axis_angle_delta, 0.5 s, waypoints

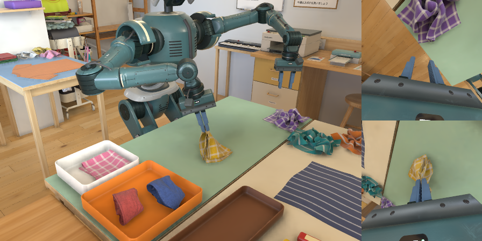R 456 -263 110, 20 21 -96, -69 -67 -28, 3. L 468 295 119, -1 -1 -100, -77 -63 1, 35. Base. Camera 1028 -982 565, -62 66 -42, 73 69 -1

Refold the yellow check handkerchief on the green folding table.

right position: -8.0 -1.7 -5.5; rotation: 0.70 -0.71 0.02 9.4; gripper: 0.2
base: 0.0 0.0 0.0
